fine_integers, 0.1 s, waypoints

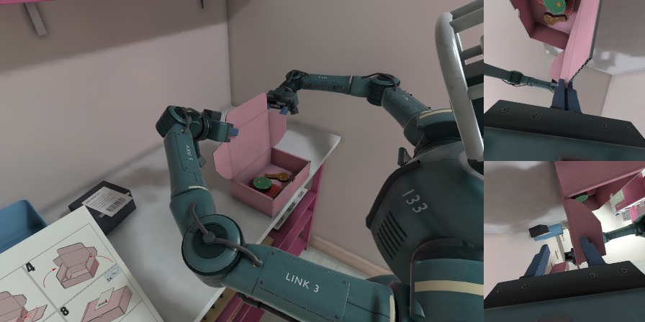R 521 -332 942, 10 92 -37, -98 15 10, 59. L 543 -124 994, -19 -86 -48, 98 -16 -10, 3. Base. Camera 210 434 1359, 39 -71 -58, -88 -47 -2
52058,-33218,94170,-13149,16341,9982,5929,54271,-12402,99388,16998,15323,-10995,272,0,0,0

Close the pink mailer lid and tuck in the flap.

50812,-31123,93865,-13818,16838,9606,6044,54514,-12552,98649,16848,15529,-10866,0,-10,10,7
